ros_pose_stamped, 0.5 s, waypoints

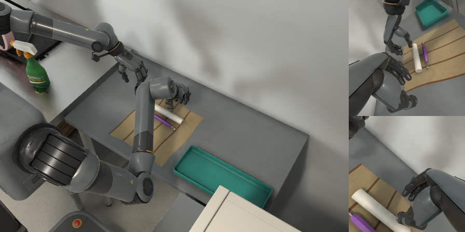R 622 -145 65, 0 -1 -100, 99 12 0, 34, tips 17 21 123, 26 71 125, 6 72 125, -15 72 121. L 587 42 107, -1 -1 -100, -32 95 -1, 33, tips 17 -22 124, 26 -72 125, 6 -72 125, -15 -72 121. Base. Camera -105 -698 1131, 50 38 -78, 60 -80 0
right_pose: {position: {x: 0.6218, y: -0.1447, z: 0.0652}, orientation: {x: 0.662, y: 0.749, z: -0.004, w: 0.001}}
right_gripper: {position: 0.0342}
right_thumb: {thumb_x: 0.0165, thumb_y: 0.0209, thumb_z: 0.1233}
right_index: {index_x: 0.0257, index_y: 0.0712, index_z: 0.1247}
right_middle: {middle_x: 0.0056, middle_y: 0.0719, middle_z: 0.1252}
right_ring: {ring_x: -0.0148, ring_y: 0.0723, ring_z: 0.1214}
left_pose: {position: {x: 0.5870, y: 0.0424, z: 0.1066}, orientation: {x: 0.164, y: -0.986, z: 0.004, w: 0.006}}
left_gripper: {position: 0.0334}
left_thumb: {thumb_x: 0.0171, thumb_y: -0.0220, thumb_z: 0.1237}
left_index: {index_x: 0.0258, index_y: -0.0717, index_z: 0.1248}
left_middle: {middle_x: 0.0056, middle_y: -0.0721, middle_z: 0.1246}
left_ring: {ring_x: -0.0148, ring_y: -0.0722, ring_z: 0.1211}
base: {forward: 0.0000, left: 0.0000, turn_left: 0.000}

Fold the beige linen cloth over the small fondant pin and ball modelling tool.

right_pose: {position: {x: 0.6522, y: -0.1809, z: 0.0676}, orientation: {x: 0.411, y: 0.911, z: -0.005, w: -0.002}}
right_gripper: {position: 0.0340}
right_thumb: {thumb_x: 0.0166, thumb_y: 0.0208, thumb_z: 0.1233}
right_index: {index_x: 0.0261, index_y: 0.0709, index_z: 0.1247}
right_middle: {middle_x: 0.0056, middle_y: 0.0718, middle_z: 0.1242}
right_ring: {ring_x: -0.0152, ring_y: 0.0730, ring_z: 0.1214}
left_pose: {position: {x: 0.6626, y: -0.0201, z: 0.0705}, orientation: {x: 0.165, y: -0.986, z: 0.005, w: 0.002}}
left_gripper: {position: 0.0331}
left_thumb: {thumb_x: 0.0172, thumb_y: -0.0218, thumb_z: 0.1237}
left_index: {index_x: 0.0257, index_y: -0.0716, index_z: 0.1247}
left_middle: {middle_x: 0.0056, middle_y: -0.0720, middle_z: 0.1246}
left_ring: {ring_x: -0.0153, ring_y: -0.0721, ring_z: 0.1212}
